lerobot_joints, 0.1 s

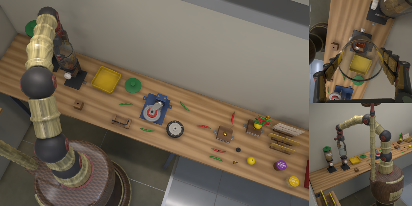R joints -33 5 37 74 0 64 99, 525 327 316, 0 0 -100, 91 40 0, 99. Torso joints 266. Base. Camera -45 -354 1604, 37 10 -92, 41 -91 6
{"j1.pos": -33.2, "j2.pos": 4.7, "j3.pos": 37.1, "j4.pos": 74.2, "j5.pos": 0.1, "j6.pos": 63.6, "j7.pos": 99.4, "grip.pos": 75, "t1.pos": 266.0, "forward.pos": 0.0, "left.pos": 0.0, "turn_left.pos": 0.0}

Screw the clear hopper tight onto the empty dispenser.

{"j1.pos": -33.2, "j2.pos": 5.7, "j3.pos": 36.7, "j4.pos": 73.6, "j5.pos": -0.3, "j6.pos": 64.1, "j7.pos": 117.0, "grip.pos": 69, "t1.pos": 265.9, "forward.pos": -0.1, "left.pos": 0.0, "turn_left.pos": 0.0}
